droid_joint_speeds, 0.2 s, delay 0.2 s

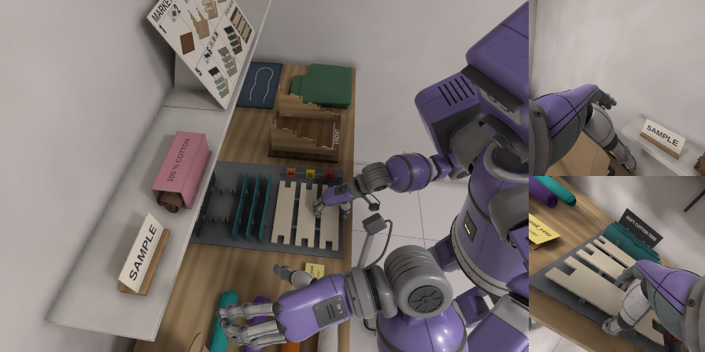R joints -11 16 -3 135 -5 -69 28, 307 -222 28, 2 -1 -100, 98 -22 2, 68, tips 15 5 124, 23 88 126, 6 88 125, -10 40 66. L joints 74 34 -13 126 24 -96 82, 551 206 518, 70 -46 -55, -68 -66 -31, 96, tips 15 12 123, 21 -106 124, 4 -106 125, -13 -107 122. Torso joints 486. Base. Camera 525 405 1026, -1 -63 -77, -100 7 -5

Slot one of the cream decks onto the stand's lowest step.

[0.02, 0.00, 0.00, -0.03, 0.00, 0.01, 0.00, 0.43, 0.000, 0.010, 0.000, 0.000, -0.009, 0.000, 0.000, -0.010, 0.000, 0.000, 0.000, 0.000, 0.00, 0.00, 0.00, 0.00, 0.00, 0.00, 0.00, 0.00, 0.000, 0.000, 0.000, 0.000, 0.000, 0.000, 0.000, 0.000, 0.000, 0.000, 0.000, 0.000, 0.000, 0.000, 0.000, 0.00]
